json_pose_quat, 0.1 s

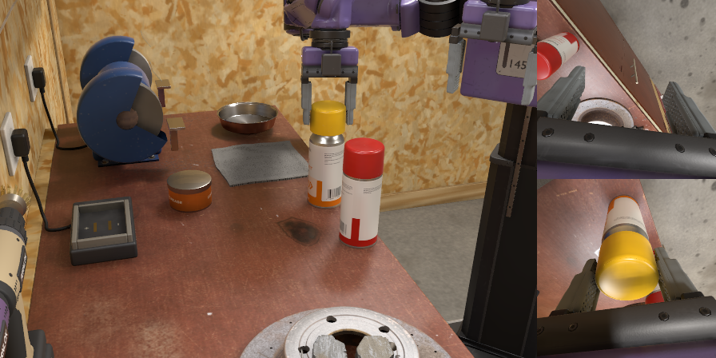R 464 -314 171, 15 9 -98, -51 86 0, 65. L 511 -38 282, 0 0 -100, 0 100 0, 94. Camera 1399 120 557, -77 -46 -44, -51 86 0
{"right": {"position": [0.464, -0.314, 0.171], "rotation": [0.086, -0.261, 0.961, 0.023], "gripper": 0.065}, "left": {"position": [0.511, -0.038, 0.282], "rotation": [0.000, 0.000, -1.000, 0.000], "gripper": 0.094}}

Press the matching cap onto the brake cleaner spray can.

{"right": {"position": [0.464, -0.314, 0.155], "rotation": [0.087, -0.261, 0.961, 0.022], "gripper": 0.055}}
